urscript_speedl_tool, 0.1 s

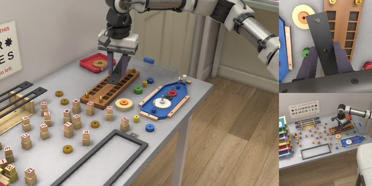R -42 511 937, -1 100 1, -98 -1 20, 30. Camera 602, 3 53 85, 100 -5 0

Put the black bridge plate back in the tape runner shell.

speedl(in_tool([0.010, -0.228, 0.005, 0.02, 0.00, 0.52]), a=5)
rq_move(198)
